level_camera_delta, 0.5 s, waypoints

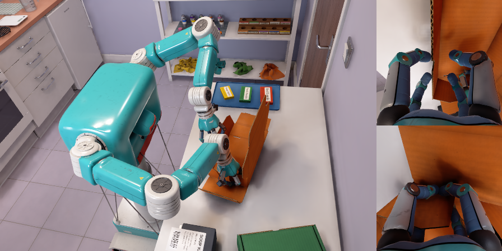R 78 962 634, 29 95 -11, -41 23 89, 3, tips 0 -10 120, 7 0 118, 0 7 118, -6 0 118. L 12 896 790, 20 95 -22, 92 -10 39, 44, tips 0 29 123, 26 0 122, 0 -28 123, -29 0 123. Base. Camera 973, -8 71 70, 99 11 0

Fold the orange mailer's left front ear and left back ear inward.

R498515500499499502497t500524481i469500472m500469471r529500473 L537483606520479523511t500505500i508500501m500494500r496500500 B500500500
